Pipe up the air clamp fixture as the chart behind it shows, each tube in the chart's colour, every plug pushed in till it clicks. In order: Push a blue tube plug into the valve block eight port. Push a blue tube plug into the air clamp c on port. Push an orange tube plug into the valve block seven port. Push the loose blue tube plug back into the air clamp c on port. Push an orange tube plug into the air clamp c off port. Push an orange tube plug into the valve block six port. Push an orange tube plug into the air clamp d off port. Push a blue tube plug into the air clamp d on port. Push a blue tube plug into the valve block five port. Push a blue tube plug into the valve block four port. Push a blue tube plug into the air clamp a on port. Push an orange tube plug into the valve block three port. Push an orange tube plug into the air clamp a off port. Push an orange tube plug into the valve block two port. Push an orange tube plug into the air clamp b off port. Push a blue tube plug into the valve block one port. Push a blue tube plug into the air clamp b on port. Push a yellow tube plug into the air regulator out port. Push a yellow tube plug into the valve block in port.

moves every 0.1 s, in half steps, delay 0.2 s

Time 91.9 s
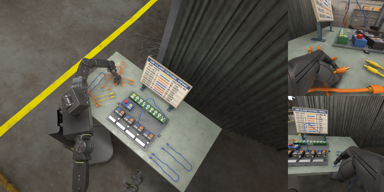C564 R519841269473582551589500546014t512520605i513558605m505536563r491534556l482533550e438819227 L470911476486569429402500519005t512474604i513448605m506464559r492466553l482467548e406839478

Lr500500502
hold
L498498499i500501500
Ll500499501
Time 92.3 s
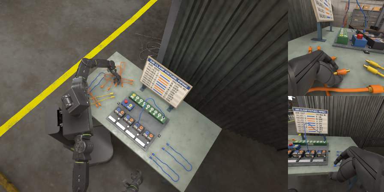C564 R519841269473582551589500546014t512520605i513558605m505536563r491534556l482533550e438818227 L470911476486570429402500519011t512477604i513444605m506463562r492466555l482468551e406839478

hold
hold
hold
hold
